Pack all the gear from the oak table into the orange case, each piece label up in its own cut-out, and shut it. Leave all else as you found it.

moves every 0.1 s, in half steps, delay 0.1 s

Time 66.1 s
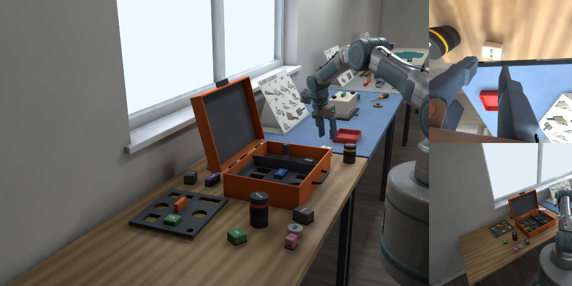C519 R614651701516598515440497580044e624549606

R504498493500536510500
R505498495502536510500
R504498493502534508500
R504498493500534508500
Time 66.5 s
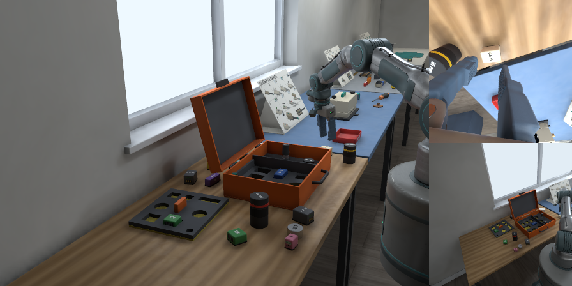C519 R615651701512598513464493593044e625549606

R507498494500534508500
R507498494500534508500
R504498493500534508500
R504498493499534506500
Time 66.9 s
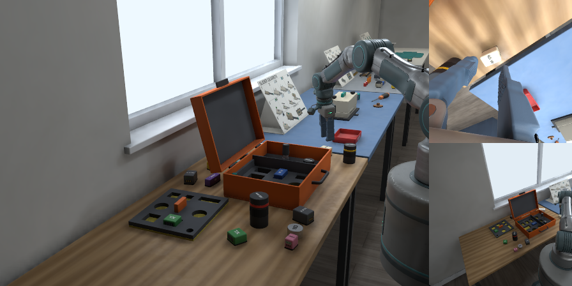C519 R616652700509599509491491599044e627550607

R504496493497534507500
R505496495497534507500
R507496494499536506500
R504498493499536506500
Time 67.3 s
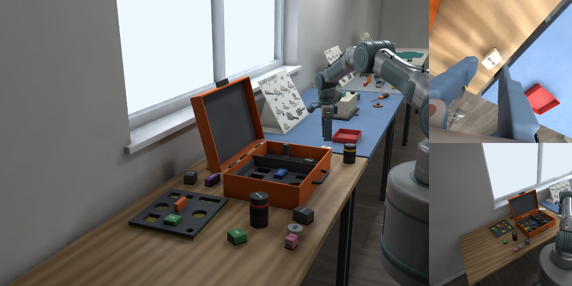C519 R617652699506600506518493598044e629552608

R504496493497534507500
R507498494497534507500
R507498494497536505500
R504498493497536505500
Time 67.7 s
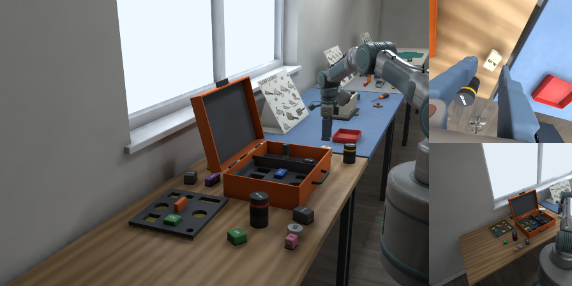C519 R618652699503600503544496590044e631553608

R503498493497534505500
R504496493497532505500
R505496495497520503500
R503496495
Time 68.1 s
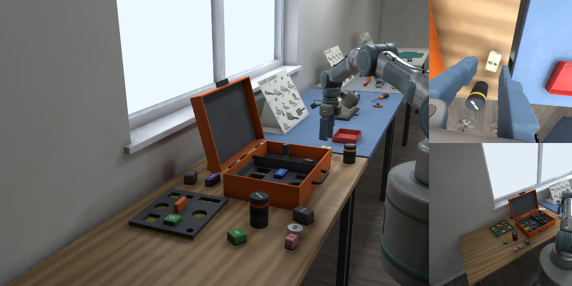C519 R619652698500600500565500576044e632554609

hold
hold
hold
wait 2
R501494494
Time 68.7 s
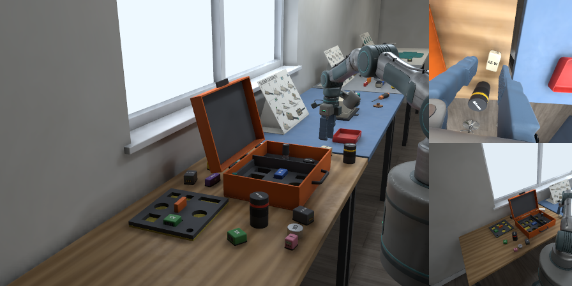C519 R619652698500600500566500575044e632555609

hold
hold
hold
R501526496502502500500
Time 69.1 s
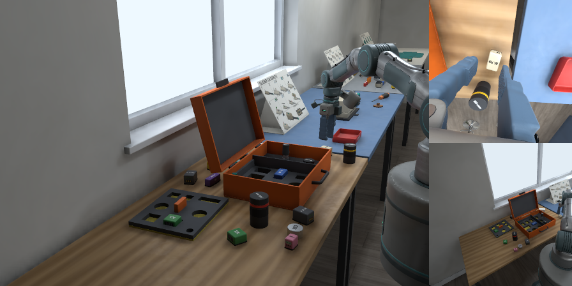C519 R619652698500600500566500575044e632554609

R501554494502504500500
R499558494
R500542498
R501526498
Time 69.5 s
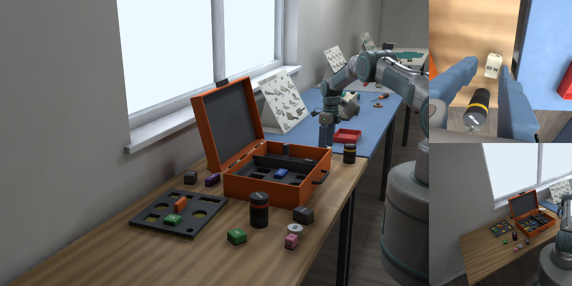C519 R619663697500600500567500574044e631561610

R501516496
R501506496
hold
hold
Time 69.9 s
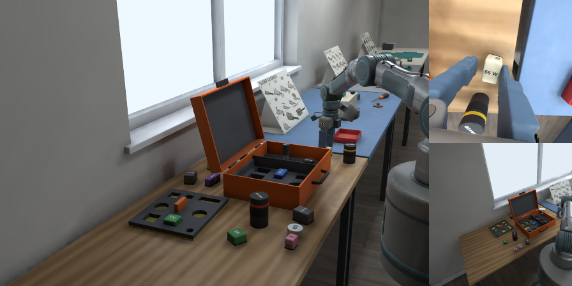C519 R619666697500600500567500574044e632562610

R501496496500500500460
R501496496500500500460
R499496496500500500460
R499496496500500500462
hold
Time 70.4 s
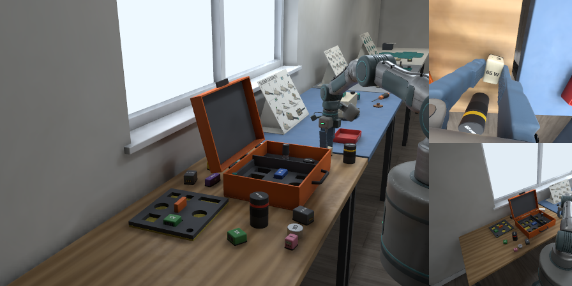C519 R619666697500600500567500574029e631563610

hold
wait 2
R498452492500498500500
R494408483500496500500
R485390464500494500500
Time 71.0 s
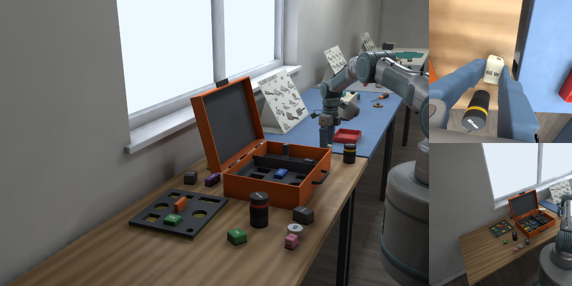C519 R618657696500600500566500575029e631554609

R475406444500494500500
R463428429500494500500
R456446416498492500500
R454462408498492500500
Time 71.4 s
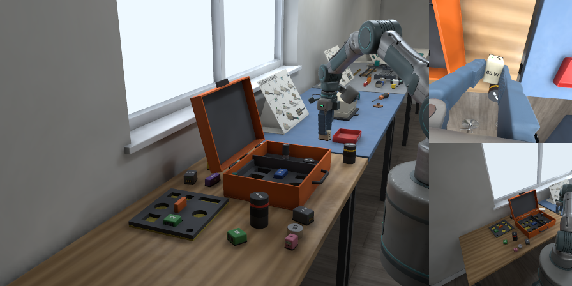C519 R611641682500600501562499579029e628529599

R453474404498494500500
R450484401498494500500
R450490401498492500500
R450496401498492500500
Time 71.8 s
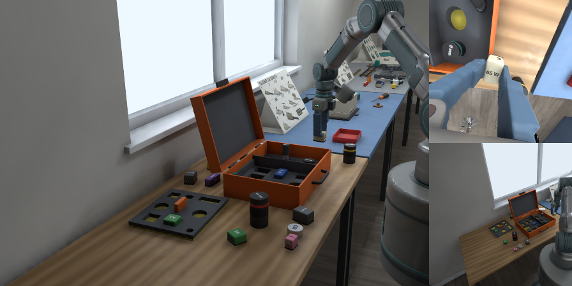C519 R600637661500600501558499582029e622514588

R450498401498494500500
R450500401498494500500
R451502403498492500500
R451508403498492500500
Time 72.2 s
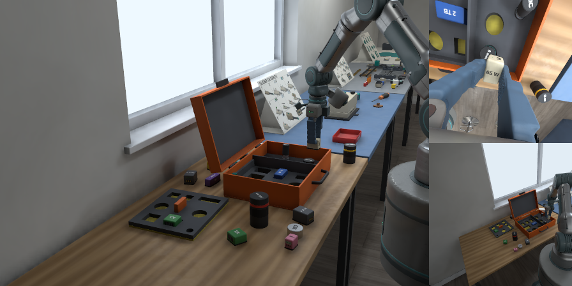C519 R589638640500600501553499585029e616506577

R451514405500494500500
R455530412500494500500
R462542425498494500500
R477530456498496500500
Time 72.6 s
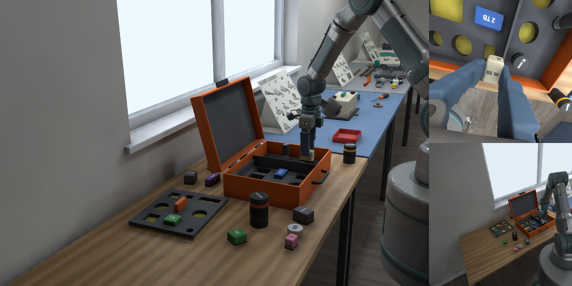C519 R579645621501600501549499587029e609504571

R494508485
hold
hold
R500498498
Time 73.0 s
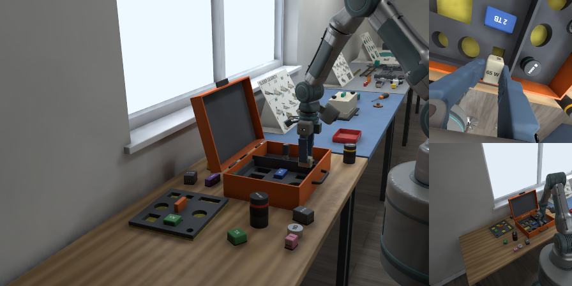C519 R579646620501600500549499587029e608504571

hold
R500498498
R498498499
hold
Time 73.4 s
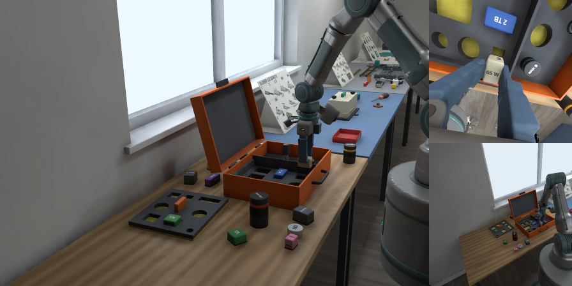C519 R578647620501600500549499587029e608504572

R500498498
hold
hold
R496522501
R491546504
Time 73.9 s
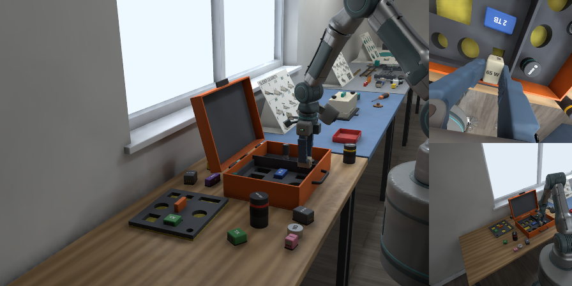C519 R578648620501600500549499587029e607506573

R493546504
R498532500500498502500
R501522498
R501520496
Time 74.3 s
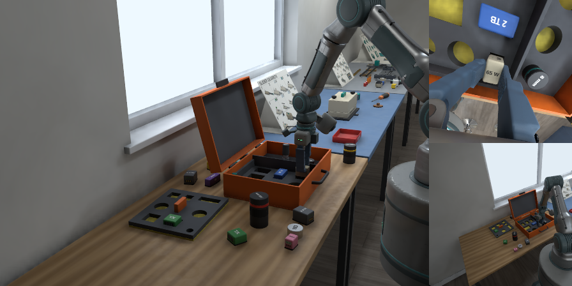C519 R577657621500600500548500588029e604512577

R499524496
R499530496
R501520496
hold
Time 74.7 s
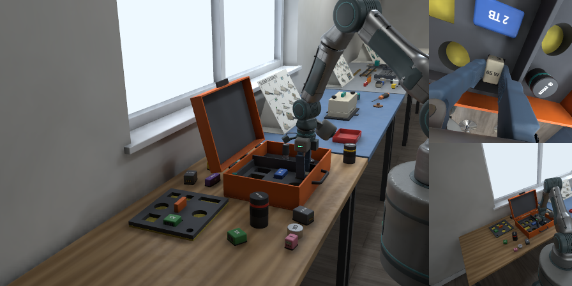C519 R577663621500600500548500588029e603515579

hold
R501502498500500500510
R501502498500500500508
hold
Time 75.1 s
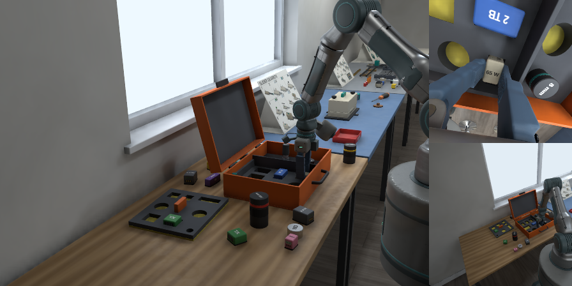C519 R577663621500600500548500588039e603516580

R500500498
R500492498
R502480500
R505452503500496500500
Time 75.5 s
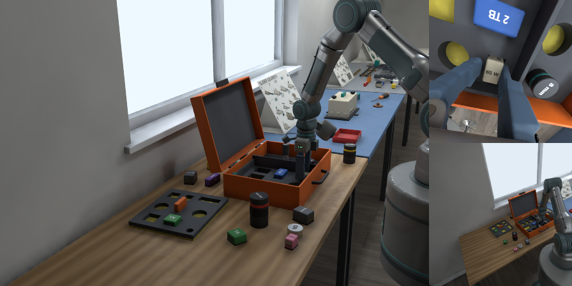C519 R577661621500600500548500588037e603514579

R505416503500488500500
R518408516500480500500
R543428541500476500500
R563458565500474500526
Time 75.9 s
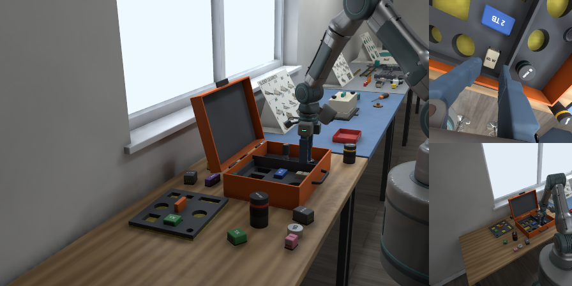C519 R582645626500600500536500593037e611505574

R571482576500474498500
R576494577500474498500
R576498577500474500500
R576498577502474500500
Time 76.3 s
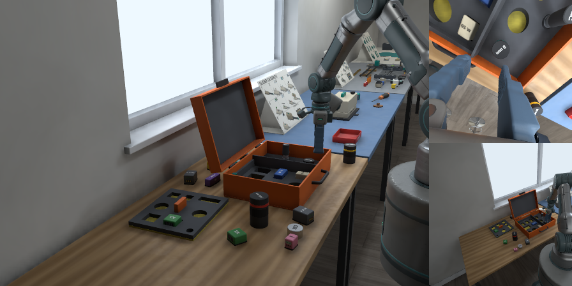C519 R597643643499600499516501599063e620508582

R576498577501474498500
R576496579502474500500
R576496579502474500500
R576498577502474500500
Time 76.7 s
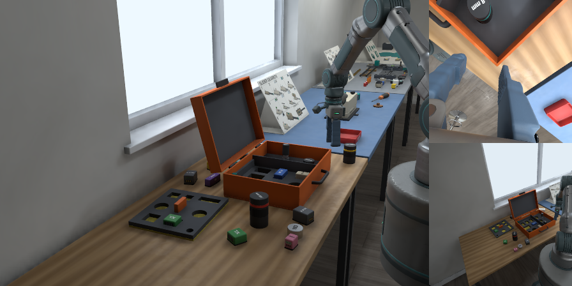C519 R614643661499600499496501600063e629515590

R574498577504474499500
R571502576504474499500
R571512574502474500500
R554516553502482500500
